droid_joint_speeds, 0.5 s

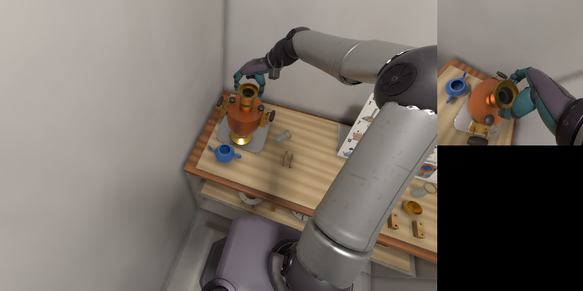R joints 0 40 27 78 21 50 -76, 568 269 324, 1 0 -100, 11 99 0, 70, tips 15 4 125, 24 90 125, 6 89 125, -10 42 56, -22 42 51. Torso joints 748. Base. Camera 6 178 858, 48 18 -86, 35 -94 0

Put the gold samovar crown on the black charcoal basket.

[0.00, 0.02, 0.00, 0.02, 0.00, -0.04, -0.02, 0.45, -0.001, -0.034, 0.002, 0.002, 0.016, 0.000, 0.000, 0.017, 0.001, 0.000, 0.000, 0.000, 0.000, 0.000, 0.000, 0.000, 0.000, 0.000, 0.000]
